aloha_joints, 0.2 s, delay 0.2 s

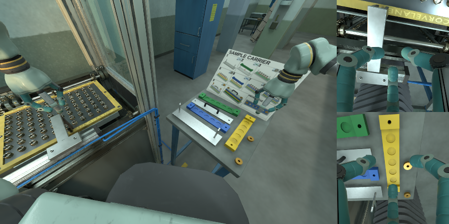R joints 104 53 -99 83 -119 113 -26, 539 -374 153, 0 0 -100, -94 -33 0, 60, tips 0 -38 146, 33 19 146, -33 19 146. L joints 124 83 -99 110 -135 146 -28, 346 476 229, 0 0 -100, 100 3 0, 32, tips 0 24 147, 21 -12 146, -21 -12 146. Torso joints 395. Base. Head 8 47. Camera 104 12 529, 67 9 -73, 14 -99 0
[2.171, 1.447, -1.731, 1.918, -2.362, 2.547, -0.485, 0.22, 0.000, 0.024, 0.147, 0.021, -0.012, 0.146, -0.021, -0.012, 0.146, 1.813, 0.916, -1.731, 1.449, -2.079, 1.980, -0.461, 0.42, 0.000, -0.038, 0.146, 0.033, 0.019, 0.146, -0.033, 0.019, 0.146, 0.395, 0.000, 0.000, 0.000, 0.140, 0.821]

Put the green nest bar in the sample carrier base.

[2.171, 1.446, -1.731, 1.917, -2.362, 2.547, -0.485, 0.23, 0.000, 0.024, 0.147, 0.021, -0.012, 0.146, -0.021, -0.012, 0.146, 1.800, 0.897, -1.725, 1.403, -2.053, 1.934, -0.599, 0.42, 0.000, -0.037, 0.146, 0.033, 0.019, 0.147, -0.033, 0.019, 0.147, 0.395, 0.000, 0.000, 0.000, 0.138, 0.821]
